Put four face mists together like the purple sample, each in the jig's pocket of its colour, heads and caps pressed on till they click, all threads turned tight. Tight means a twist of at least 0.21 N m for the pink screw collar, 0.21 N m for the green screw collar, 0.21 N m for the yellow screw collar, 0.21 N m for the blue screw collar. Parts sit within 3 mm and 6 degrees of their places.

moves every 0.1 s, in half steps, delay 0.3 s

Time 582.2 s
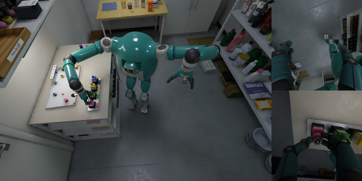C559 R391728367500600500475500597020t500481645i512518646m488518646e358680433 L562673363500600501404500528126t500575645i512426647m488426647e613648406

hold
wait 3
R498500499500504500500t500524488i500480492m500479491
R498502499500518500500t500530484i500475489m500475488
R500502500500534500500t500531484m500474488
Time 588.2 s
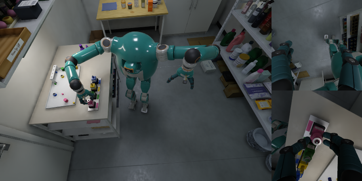C559 R391729367500600500424500435034t500474645i512525646m488525646e359685433 L562673363500600501404500528126t500575645i512426647m488426647e613648406

R498500499499396502500
R498500499497396500500e499490502
R498500499498394499500
R498500499500394500500
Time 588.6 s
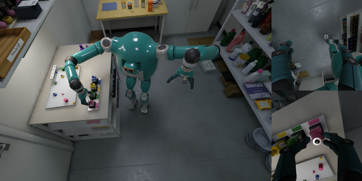C559 R390729368500600501493501400034t500474645i512525646m488525646e359685433 L562673363500600501404500528126t500575645i512426647m488426647e613648406

R500502500500394500500
R500500500499396502500
R498498499497396500500
R500500497498394499500
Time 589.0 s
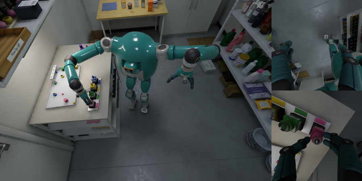C559 R390729367500600500566500425034t500474645i512525646m488525646e359683433 L562673363500600501404500528126t500575645i512426647m488426647e613647406

R501500498500394500500
R501500498500396500500
R498500499497396500500e497492500
R500500500497394500500
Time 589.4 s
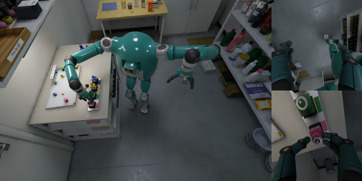C559 R390729367500600500600500495034t500474645i512525646m488525646e359683433 L562673363500600501404500528126t500575645i512426647m488426647e613647406

R500500500500394500500
R501498498500394500500
R503500500500396500500
R503502500498396499500
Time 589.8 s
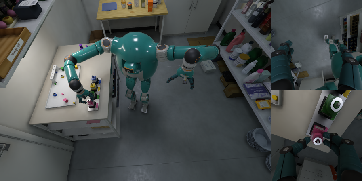C559 R390729367500600500567500574034t500474645i512525646m488525646e358682433 L562673363500600501404500528126t500575645i512426647m488426647e613648406

R500500500498394499500
R500500500497402500500e499492502
R500500500499440502500
R502500501500478500500
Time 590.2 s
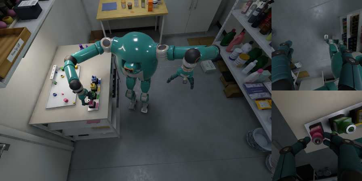C559 R390729367501600501504499600034t500474645i512525646m488525646e359683433 L562673363500600501404500528126t500575645i512426647m488426647e613648406

hold
hold
R498500499500516500500t500503500i500496500m500497500
R498500499500534500500t500504500m500496500
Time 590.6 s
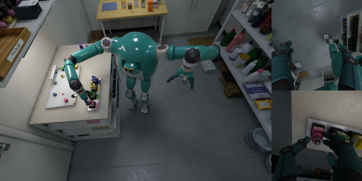C559 R391729367500600500467500594034t500474645i512525646m488525646e359682433 L562673363500600501404500528126t500575645i512426647m488426647e613648406

R500500500500552500500t500504500i500496500
R500500500502570501500t500504500i500496500m500496500
R500500500502588501500t500504500i500496500m500496500
R500500500500602500500t500504500i500496500m500496500
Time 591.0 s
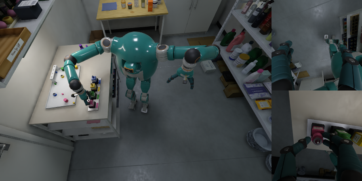C559 R390729367500600500490500599027t500477645i512521646m488522646e358682433 L562673363500600501404500528126t500575645i512426647m488426647e613648406

R499502502501610498500t500501500i500499500m500501500
R499502502501612498500t500512495i500491497m500491497
R500502500502612501500t500524489i500482493m500482493e500496500
R500500500502612501500t500525488i500481492m500480492
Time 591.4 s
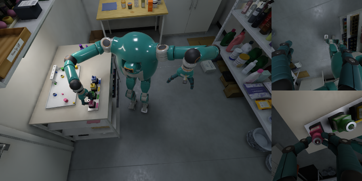C559 R390729367500600500559500581023t500479646i512519647m488520647e358683433 L562673363500600501404500528126t500575645i512426647m488426647e613648406

R500500500500612500500t500522490i500482493m500482494
R499500502501610498500t500522490i500481493m500482493
R499500502501610498500i500481492m500481493
R500500500502612501500t500523489i500480492
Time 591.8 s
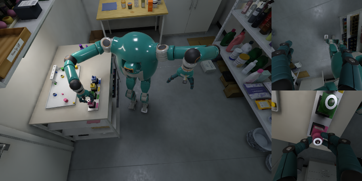C559 R390729367500600500600500509020t500482644i512518646m488519646e358683433 L562673363500600501404500528126t500575645i512426647m488426647e613648406

R502500501502612501500t500524489
R502500501500612500500t500524488m500480492
R502500501501610498500t500525488i500479491e499498502
R502500501501610498500t500525487i500478491m500479491
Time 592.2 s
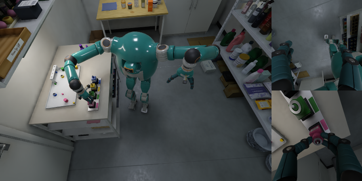C559 R390729367500600500581500441020t500482644i512518646m488519646e359684433 L562673363500600501404500528126t500575645i512426647m488426647e613648406

R500500500502610501500t500526487
R501500498502612501500m500478491
R501500498501612498500t500527486i500477490
R502500501501612498500
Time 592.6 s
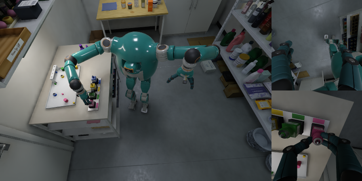C559 R390729368500600500511500401019t500482644i512518646m488519646e359684433 L562673363500600501404500528126t500575645i512426647m488426647e613648406

R502500501502612501500t500528485i500476489m500477490
R501500498502610501500t500529485m500476490e501498498
R501500498501610498500i500475489
R501500498501612498500t500529484
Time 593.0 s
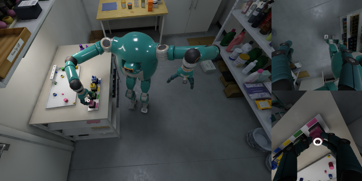C559 R391730368500600500425500433019t500482644i512518646m488519646e359685433 L562673363500600501404500528126t500575645i512426647m488426647e613648406

R500500500502612501500
R501500498502612501500
R501500498500612500500
R498500499500604500500e499500502
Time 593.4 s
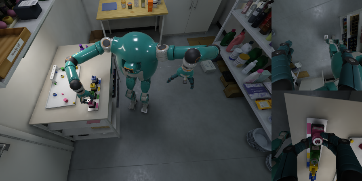C559 R391730367500600501400500500019t500482644i512518646m488519646e359686433 L562673363500600501404500528126t500575645i512426647m488426647e613648406

R500500500500566500500
hold
hold
hold
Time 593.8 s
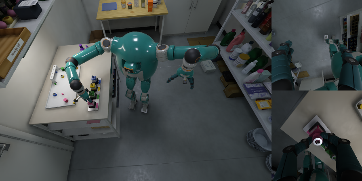C559 R391730367500600500428500570019t500482644i512518646m488519646e359686433 L562673363500600501404500528126t500575645i512426647m488426647e613648406

R500500500500492500500t500516494i500487496m500487496
R500500500500482500500t500500501i500499500m500499500
R500500500498462499500t500499500i500501500m500501500
R500500500498442499500t500498500i500503500m500503500
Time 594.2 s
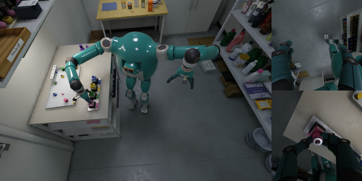C559 R391730367500600500430499571019t500482644i512518646m488519646e359686432 L562673363500600501404500528126t500575645i512426647m488426647e613648406

R500500500500420500500t500497499i500503500m500504500
R500500500500404500500t500497499i500503500m500504500
R502500501500396500500
R500500503498394499500t500498500i500503500
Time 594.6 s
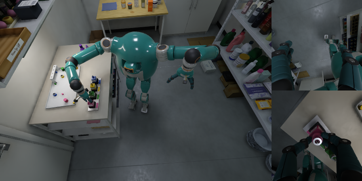C559 R391730367500600500407500536026t500478645i512521647m488522646e359686433 L562673363500600501404500528126t500575645i512426647m488426647e613648406

R499500502498394499500t500498501m500501500e498490503
R499500502498394499500t500498501i500502500m500501500
R499498502497394500500t500498501
R499500502499396502500
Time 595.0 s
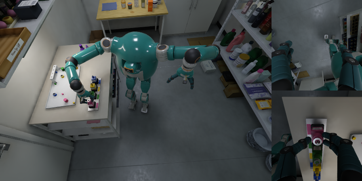C559 R391730367500600500405501469031t500476644i512524647m488524646e359685433 L562673363500600501404500528126t500575645i512426647m488426647e613648406

R497500500500394500500
R498500499500394500500
R500500500500394500500
R500500500498394499500
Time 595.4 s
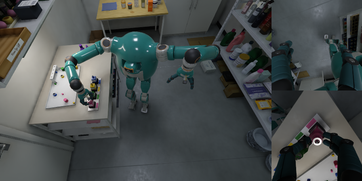C559 R391730368500600500464500407034t500474646i512525647m488525646e359685433 L562673363500600501404500528126t500575645i512426647m488426647e613648406

R497500500498396499500
R497500500497394500500e498490503
R498500499499394502500
R501500498500394500500
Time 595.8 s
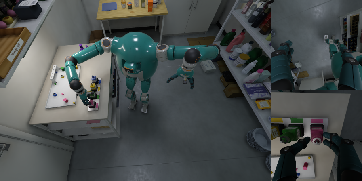C559 R390730368501600500542500409034t500474646i512525647m488525646e359684433 L562673363500600501404500528126t500575645i512426647m488426647e613648406

R501502498500394500500
R500500497498394499500
R498500499498394499500
R500500500497396500500
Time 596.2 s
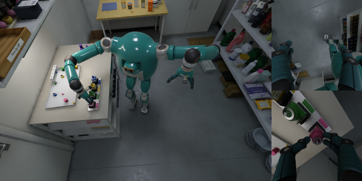C559 R390730367500600501594500466034t500474646i512525647m488525646e359683433 L562673363500600501404500528126t500575645i512426647m488426647e613648406

R501500498497396500500
R501500498500396500500
R501500498500394500500e500492497
R501500498497394500500
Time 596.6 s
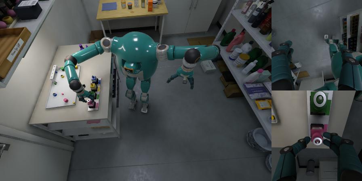C559 R390730367500600500594500534034t500474646i512525647m488525646e359683433 L562673363500600501404500528126t500575645i512426647m488426647e613648406

R500498500497396500500
R500498500500394500500
R502500501500394500500
R502502501500402500500
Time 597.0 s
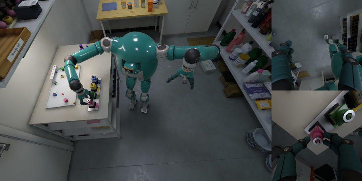C559 R390730367500600500542500591034t500474646i512525647m488525646e358682433 L562673363500600501404500528126t500575645i512426647m488426647e613648406

R500500500500438500500
hold
hold
R500500500498500499500
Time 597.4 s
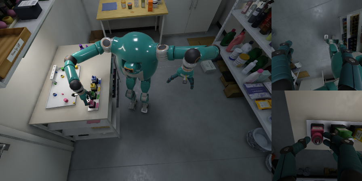C559 R390730367500600501468499595034t500474646i512525647m488525646e359683433 L562673363500600501404500528126t500575645i512426647m488426647e613648406

hold
hold
R500500500500516500500t500505500i500496500m500496500
R500500500502534501500i500495500
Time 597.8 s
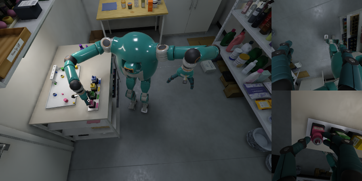C559 R390730367501600500466500594034t500474646i512525647m488525646e358683433 L562673363500600501404500528126t500575645i512426647m488426647e613648406

R500500500502552501500t500505500i500495500m500495500
R500500500500568500500t500505500i500495500m500495500e500494500
R500502500500586500500t500505500i500495500m500495500
R499500502502596501500t500506498i500496499m500496499
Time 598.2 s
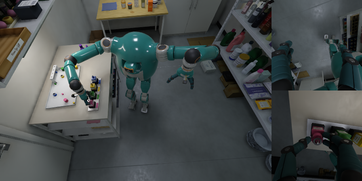C559 R390730367500600501483499599027t500478646i512522647m488522646e359683433 L562673363500600501404500528126t500575645i512426647m488426647e613648406

R500502500503602500500t500518492i500487495m500487495
R500502500500604500500t500529484i500478490m500478490
R499500502500604500500t500531482i500475488m500476489
R499500502500604500500t500531483i500474488m500475489
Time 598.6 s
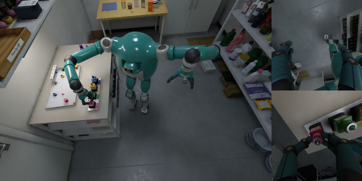C559 R390730367500600501555499583021t500481645i512519647m488519646e359683433 L562673363500600501404500528126t500575645i512426647m488426647e613648406

R500500500502604501500
R500500500503604500500e500496500
R500500500501604498500
R500500500500602500500
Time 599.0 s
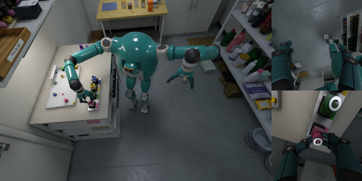C559 R390730367500600500596500530019t500483644i512518646m488519646e359684433 L562673363500600501404500528126t500575645i512426647m488426647e613648406

R502500501502602501500
R502500501502604501500
R500500500500604500500
R500500500500604500500
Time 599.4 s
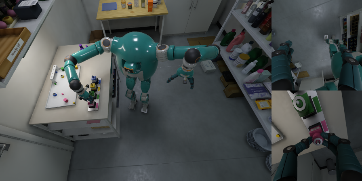C559 R390730367500600500589500454019t500483644i512518646m488519646e359684433 L562673363500600501404500528126t500575645i512426647m488426647e613648406

R502500501501604498500
R502500501501604498500e500498500
R500500500502606501500
R500500500502604501500
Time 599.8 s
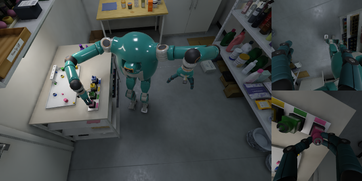C559 R390730367500600500532500405019t500483644i512518646m488519646e359685433 L562673363500600501404500528126t500575645i512426647m488426647e613648406

R503500500501604498500
R502500501501604498500
R500500500502604501500
R501500498502604501500
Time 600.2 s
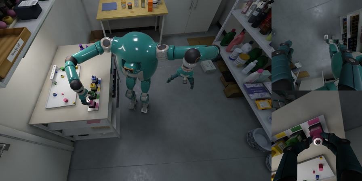C559 R391730367500600500447500415019t500483644i512518646m488519646e359685433 L562673363500600501404500528126t500575645i512426647m488426647e613648406

R501500498500602500500e501498498
R501500498501602498500
R501500498501604498500
R501500498500604500500
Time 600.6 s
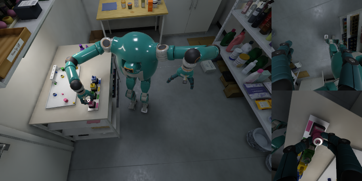C559 R391730367500600500405500468019t500483644i512518646m488519646e359686433 L562673363500600501404500528126t500575645i512426647m488426647e613648406

R501500498502604501500
R500500500501598498500
R500500500501560498500
R500500500500522500500
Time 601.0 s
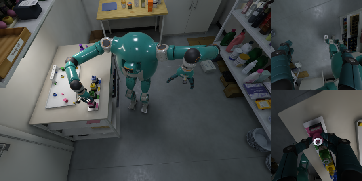C559 R391730367500600500415499552019t500483644i512518646m488519646e359687432 L562673363500600501404500528126t500575645i512426647m488426647e613648406

hold
hold
R500500500500492500500t500523489i500480492m500480492
R500500500500480500500t500508497i500493498m500493498
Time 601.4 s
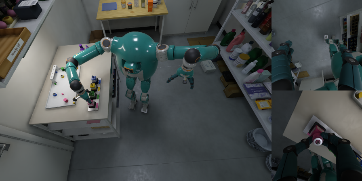C559 R391730367500600501432500573019t500483644i512518646m488519646e360688432 L562673363500600501404500528126t500575645i512426647m488426647e613648406

R500500500498462499500t500499500i500501500m500501500
R500500500498442499500t500498500i500502500m500502500e496490502
R500500500498420499500t500498500i500503500m500503500
R500500500500406500500t500497500i500504500m500504500
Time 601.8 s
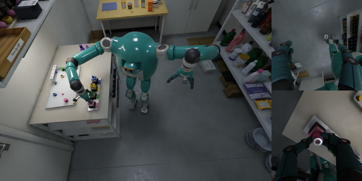C559 R391730367500600500421500562022t500481645i512519646m488519646e359687432 L562673363500600501404500528126t500575645i512426647m488426647e613648406

R500498503499398502500t500495500i500505500m500506500
R500500503498396499500t500495500m500503500
R499500502498396499500t500497500i500502500
R498500499498398499500
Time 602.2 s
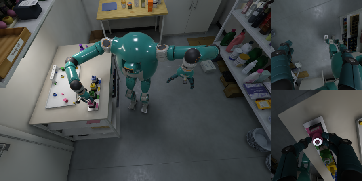C559 R391730367500600501400500500030t500477645i512523647m488524646e359686433 L562673363500600501404500528126t500575645i512426647m488426647e613648406

R500500500500396500500
R499500502499398502500
R499500502497396500500e498490503
R497500500498396499500
